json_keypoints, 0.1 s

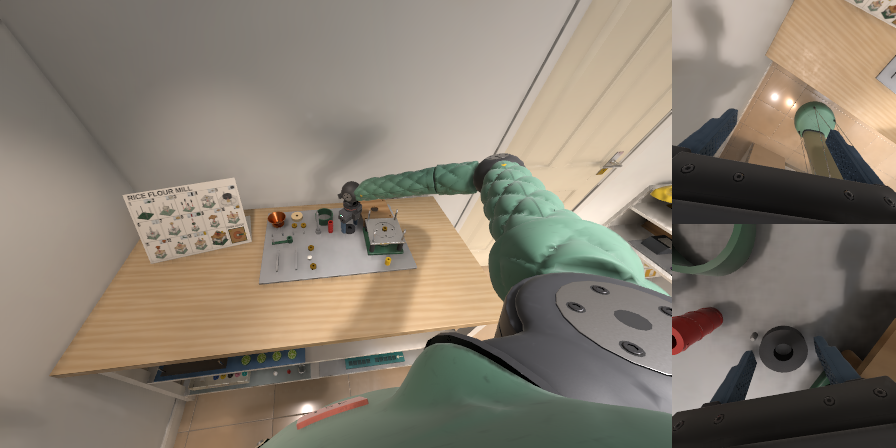R 788 -431 36, 0 0 -100, 31 -95 0, 72. L 590 557 632, 0 0 -100, 0 -100 0, 110. Base. Head -26 45. Camera 136 -35 812, 63 -31 -71, -44 -90 0
{"right": {"points": [787.8, -430.7, 155.6, 773.4, -387.5, 35.4, 802.3, -475.1, 35.9]}, "left": {"points": [589.9, 556.7, 752.3, 589.7, 491.6, 632.3, 589.7, 621.6, 632.2]}, "base": [0.0, 0.0, 0.000], "head": [-0.457, 0.779]}

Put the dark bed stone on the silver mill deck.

{"right": {"points": [787.6, -430.6, 148.9, 773.6, -387.4, 28.7, 802.5, -475.0, 29.2]}, "left": {"points": [589.4, 556.6, 752.4, 589.3, 491.6, 632.4, 589.3, 621.6, 632.4]}}
